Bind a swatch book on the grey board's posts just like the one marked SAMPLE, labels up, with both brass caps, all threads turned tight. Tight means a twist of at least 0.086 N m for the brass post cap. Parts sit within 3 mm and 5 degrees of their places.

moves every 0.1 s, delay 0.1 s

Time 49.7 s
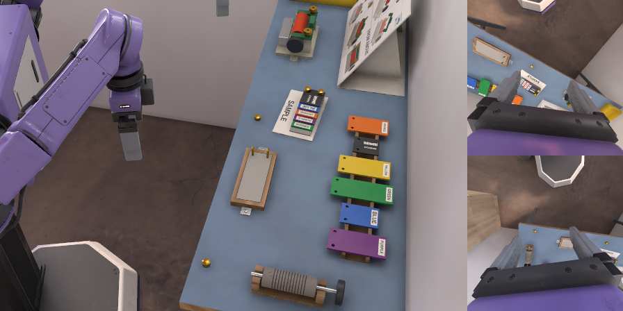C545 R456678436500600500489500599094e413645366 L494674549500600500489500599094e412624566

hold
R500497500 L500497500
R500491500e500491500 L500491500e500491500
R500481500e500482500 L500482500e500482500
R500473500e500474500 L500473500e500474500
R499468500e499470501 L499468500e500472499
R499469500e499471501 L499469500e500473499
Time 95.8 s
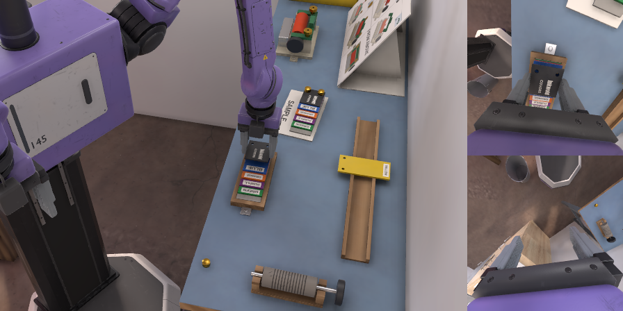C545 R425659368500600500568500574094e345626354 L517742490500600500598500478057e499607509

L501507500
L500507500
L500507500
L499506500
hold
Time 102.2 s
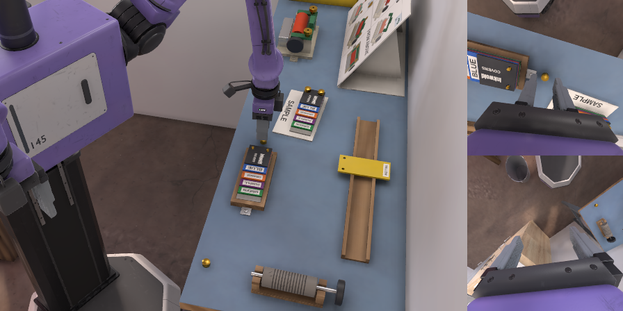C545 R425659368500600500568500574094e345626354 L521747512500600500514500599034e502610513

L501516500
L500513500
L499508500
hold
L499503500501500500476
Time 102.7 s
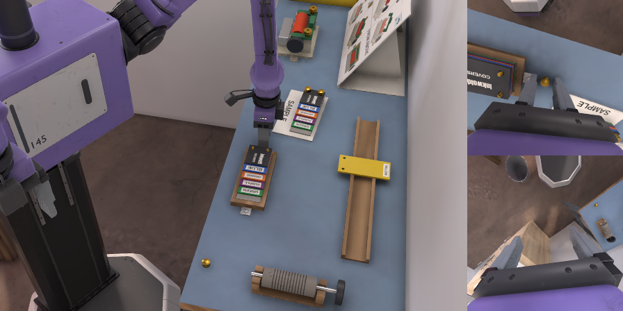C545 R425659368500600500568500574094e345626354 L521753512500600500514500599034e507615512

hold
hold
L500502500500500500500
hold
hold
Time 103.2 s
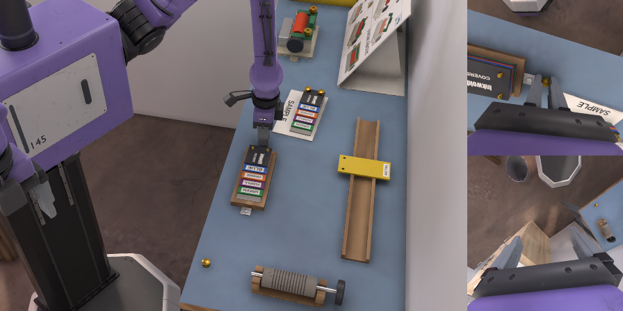C545 R425659368500600500568500574094e345626354 L521753512500600500514500599017e507616511

L500496500500499500500
L501489500500497500500
L501482500500489500500
L501477499500480500500
L502473496500469501500
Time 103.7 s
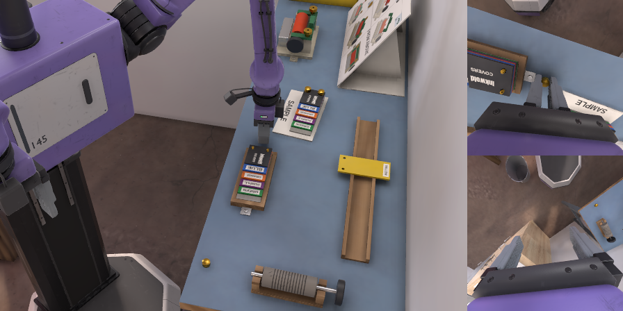C545 R425659368500600500568500574094e345626354 L522751512500600500510500600017e505613512

L504471493500460501500
L505473488500454501500
L505478483500452500500
L504486478500452500500
L503495476500452500500
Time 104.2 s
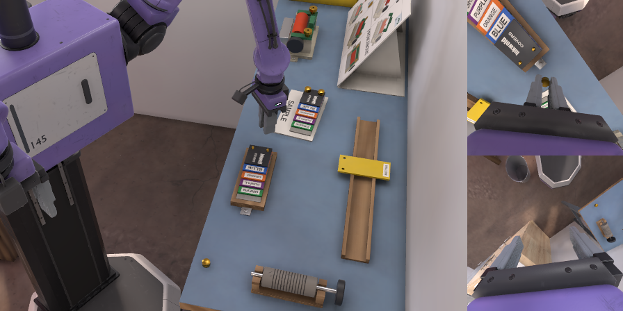C545 R425659368500600500568500574094e345626354 L523739508500600500453500588017e496604504

L502503476500456500500
L501508478499461500500
L501509483499471500500
L500507488499481500500
L500504494500491500500
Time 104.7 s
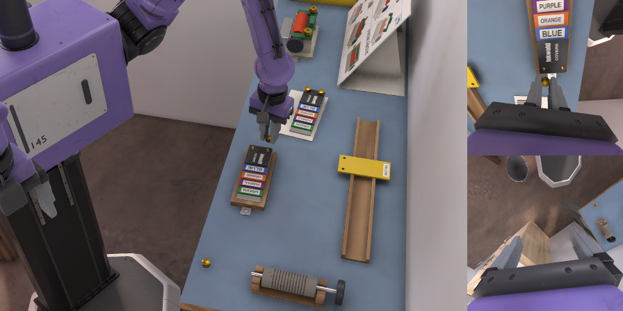C545 R425659368500600500568500574094e345626354 L524740498500600500409500542017e496605492

hold
L500500500500499500500
hold
hold
L499500499
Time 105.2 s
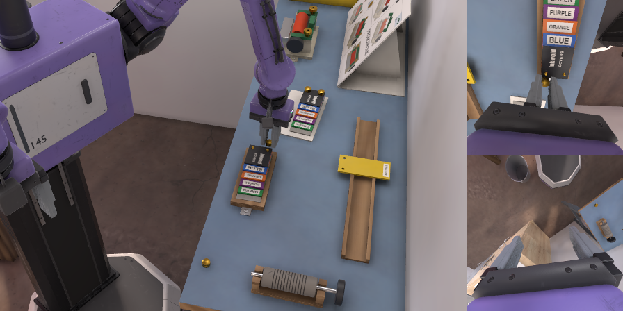C545 R425659368500600500568500574094e345626354 L524741497500600500406500534017e497606490

L499501496
L498501494
L498501494
L497501494
L498502496
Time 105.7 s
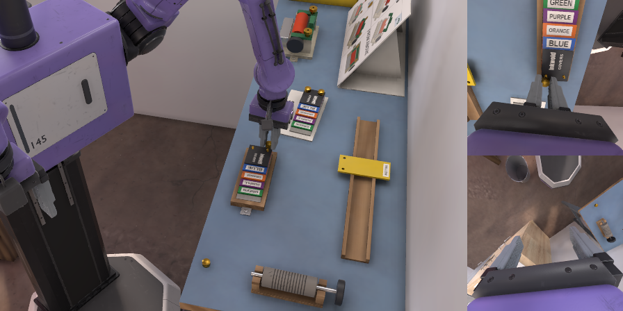C545 R425659368500600500568500574094e345626354 L524741495500600500406500535017e497606489

L499503497
L500504499
L500504500
L500504500
hold
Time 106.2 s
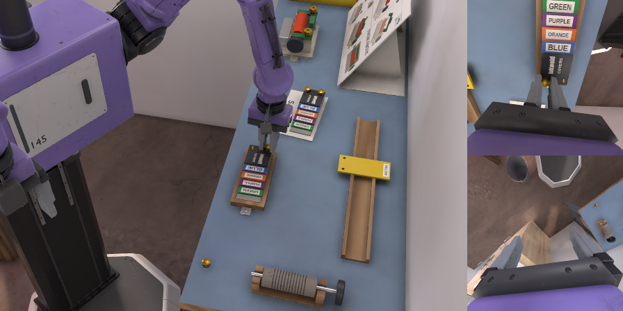C545 R425659368500600500568500574094e345626354 L523742494500600500406500535017e498607489

hold
hold
hold
L500501500500522500500
L500501500500544500500
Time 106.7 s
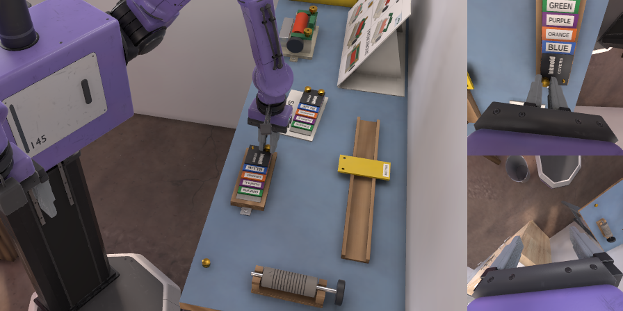C545 R425659368500600500568500574094e345626354 L523743494500600500406500535017e498608489

L500500500500561500500
L500500500500565500500
L500501500500566500500
L500501500500565500500
L500501500500565500500
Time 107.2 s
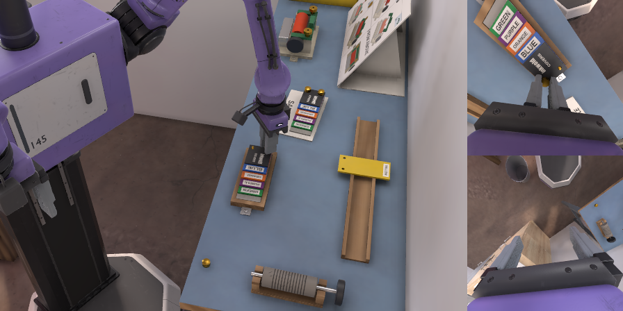C545 R425659368500600500568500574094e345626354 L523743494500600500470500595017e499607495

L500501500500565500500
L500501500500565500500
L500501500500565500500e503502521
L500501500500565500500
L500501500500565500500
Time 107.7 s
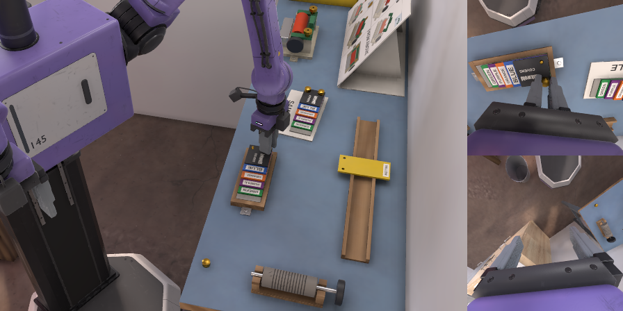C545 R425659368500600500568500574094e345626354 L523743494500600500563500578017e500607502

L500501501500565500500
L500501500500565500500
L500501500500565500500
L501501500500565500500
L501501501500565500500
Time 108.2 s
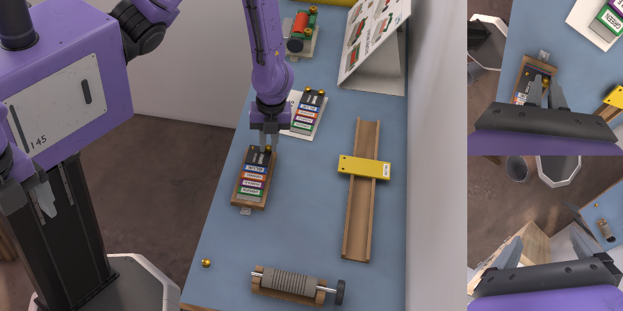C545 R425659368500600500568500574094e345626354 L523743494500600500599500490017e501609513

L501501501500565500500
L500501500500565499500e500507519
L500501500500564499500e500502506
L500501500500564500500e500500499
L500501500500565500500e501500500
